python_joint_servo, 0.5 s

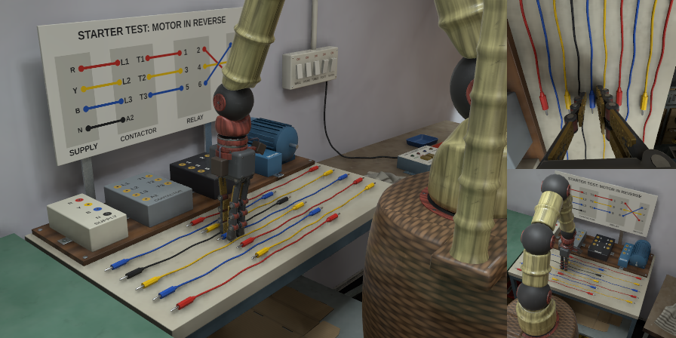R joints -8 22 36 100 11 21 -93, 516 90 21, 0 7 -100, -100 0 0, 20. Torso joints 303. Base. Camera -239 847 561, 63 -69 -35, -74 -67 -1
arm.servo_j([-0.141, 0.391, 0.636, 1.744, 0.198, 0.367, -1.618])
arm.gripper.move(0.020)
torso.move(0.303)
base.move(0.000, 0.000, 0.000)

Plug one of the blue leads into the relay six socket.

arm.servo_j([-0.141, 0.392, 0.636, 1.745, 0.196, 0.366, -1.617])
arm.gripper.move(0.000)
